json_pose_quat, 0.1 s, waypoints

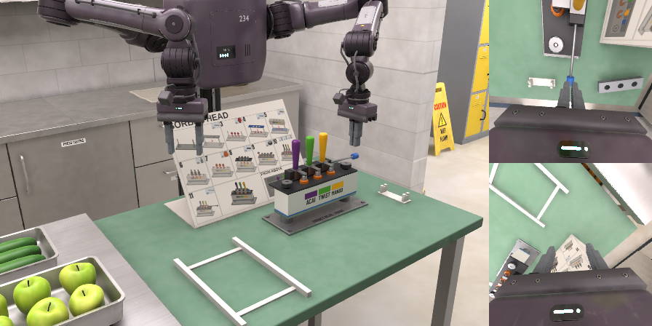R 386 -317 242, 0 0 -100, -71 -70 0, 60. L 439 218 164, 0 -1 -100, -100 0 0, 4. Base. Camera 1337 -796 604, -77 53 -36, 57 82 -2
{"right": {"position": [0.386, -0.317, 0.242], "rotation": [0.002, 0.923, -0.385, -0.001], "gripper": 0.060}, "left": {"position": [0.439, 0.218, 0.164], "rotation": [0.002, 0.708, -0.706, 0.003], "gripper": 0.004}, "base": [0.000, 0.000, 0.000]}

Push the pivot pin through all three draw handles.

{"left": {"position": [0.437, 0.250, 0.144], "rotation": [0.001, 0.711, -0.703, 0.000], "gripper": 0.007}}
